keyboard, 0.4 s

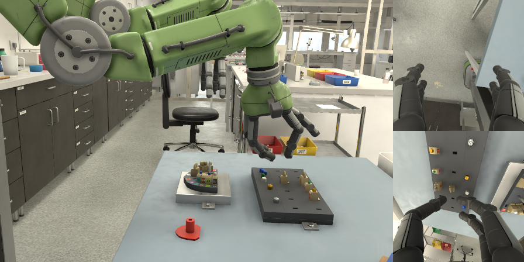R 155 213 727, 19 96 21, -98 21 -6, 18, tips 18 -30 147, 18 4 144, -18 8 146, -18 -99 132. L 49 141 1097, 0 100 0, 9 0 -100, 126, tips 18 74 147, 18 -74 147, -18 -74 147, -18 74 147. Base. Camera 298, 1 24 97, 100 -2 0

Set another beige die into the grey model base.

R> d12 f38 w2 e6 j1
